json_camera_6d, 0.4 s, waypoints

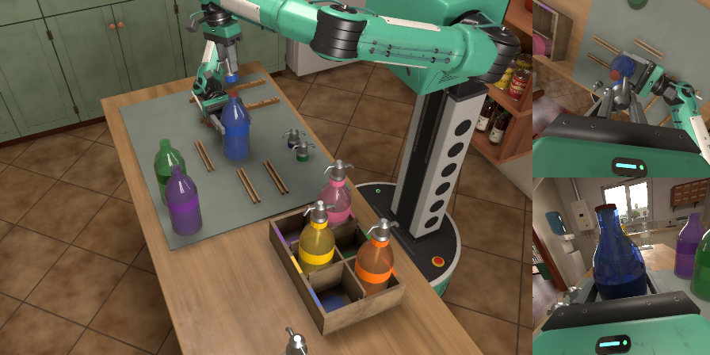R -86 -150 1437, 46 61 -64, -89 33 -33, 78. L -99 -298 1352, 17 81 57, -64 -35 69, 27. Base. Camera 1055, -2 -70 -71
{"right": {"position": [-0.086, -0.150, 1.437], "rotation": [-0.014, -0.720, -0.694, -0.885, 0.331, -0.326], "gripper": 0.078}, "left": {"position": [-0.099, -0.298, 1.352], "rotation": [-0.753, 0.476, -0.454, -0.637, -0.353, 0.686], "gripper": 0.027}, "base": [0.000, 0.000, 0.000]}

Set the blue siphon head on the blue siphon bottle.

{"right": {"position": [-0.083, -0.138, 1.449], "rotation": [-0.013, -0.718, -0.696, -0.884, 0.334, -0.327], "gripper": 0.068}, "left": {"position": [-0.104, -0.280, 1.366], "rotation": [-0.753, 0.474, -0.456, -0.637, -0.355, 0.684], "gripper": 0.000}, "base": [0.000, 0.000, 0.000]}
